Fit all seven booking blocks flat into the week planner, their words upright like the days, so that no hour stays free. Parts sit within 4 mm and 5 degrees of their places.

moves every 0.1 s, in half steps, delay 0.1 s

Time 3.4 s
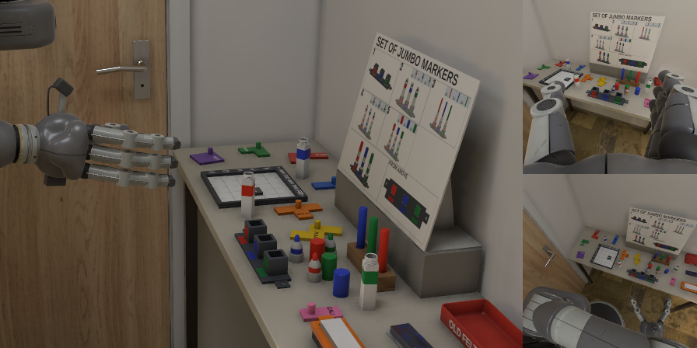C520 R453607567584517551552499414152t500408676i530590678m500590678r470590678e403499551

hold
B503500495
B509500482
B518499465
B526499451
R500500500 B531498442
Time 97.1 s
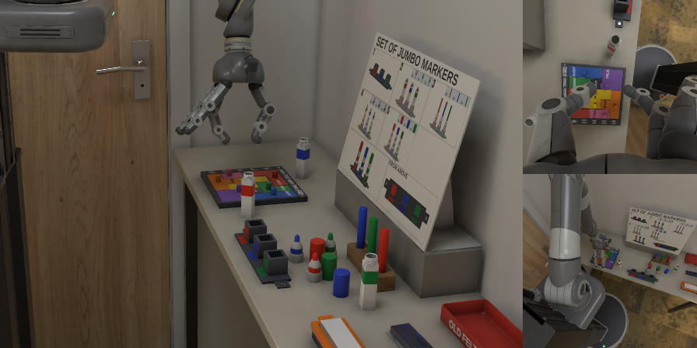C520 R492635675505594466404495472047t500464676i530622659m500534678r470625657e471475676

hold
hold
hold
hold
hold
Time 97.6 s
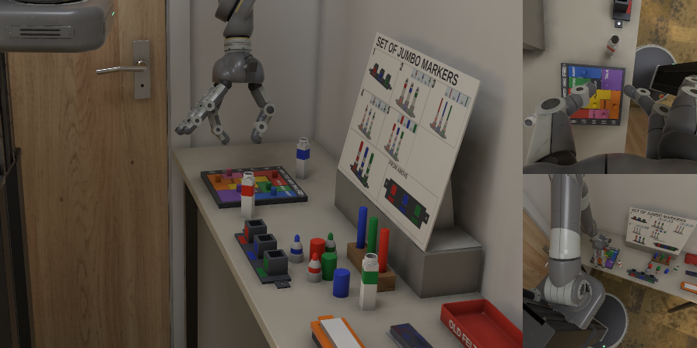C520 R492635675505594466404495472048t500464676i530622659m500534678r470625657e471475676

hold
hold
hold
hold
hold
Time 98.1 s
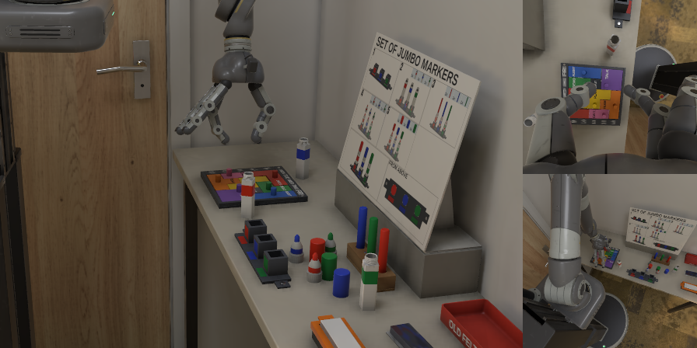C520 R492635675505594466404495472048t500464676i530622659m500534678r470625657e471475676

done
